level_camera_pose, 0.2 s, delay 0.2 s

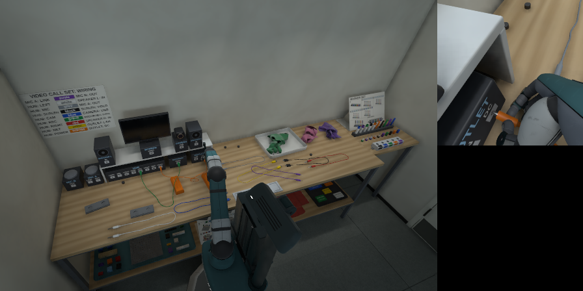R -71 1248 1260, -65 68 33, 76 53 39, 0, tips 17 35 106, 19 55 108, 7 45 62. Base. Camera 1282, 2 66 75, 100 -3 0
R482812565435568533576553539000t500500500i500500500m500500500 B500500500

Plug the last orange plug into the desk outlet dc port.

R483812563435568533576553539000t502504499i501495498
